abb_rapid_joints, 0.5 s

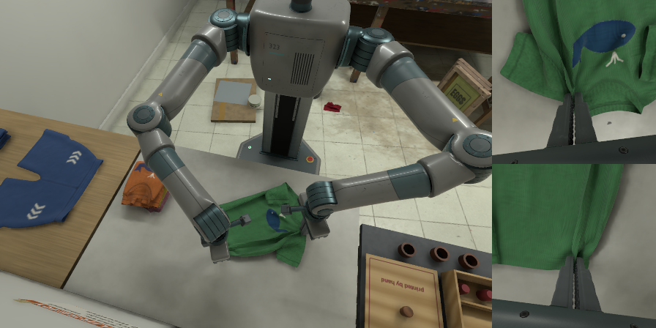R joints 84 18 -92 72 -94 84 -62, 710 -85 19, 0 0 -100, 89 46 0, 4. L joints 94 34 -109 106 -92 73 8, 582 162 19, 1 0 -100, -89 -45 -1, 4. Torso joints 647. Base. Camera 882 56 875, -50 -15 -85, -25 97 -2
T_ROB_R: MoveAbsJ [84.0,18.0,-92.3,72.4,-94.4,84.1,-62.3], vmax, fine, tool0;
T_ROB_R: g_MoveTo 3.8;
T_ROB_L: MoveAbsJ [94.4,34.3,-109.1,106.0,-91.7,73.0,8.3], vmax, fine, tool0;
T_ROB_L: g_MoveTo 3.9;
Set_torso [646.9];
Set_base [0.0,0.0,0.0];

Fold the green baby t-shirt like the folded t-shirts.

T_ROB_R: MoveAbsJ [87.1,19.6,-90.9,76.3,-93.2,86.0,-60.4], vmax, fine, tool0;
T_ROB_R: g_MoveTo 5.1;
T_ROB_L: MoveAbsJ [99.0,34.8,-108.6,108.7,-89.0,75.3,9.7], vmax, fine, tool0;
T_ROB_L: g_MoveTo 5.2;
Set_torso [644.4];
Set_base [0.0,-0.1,0.0];
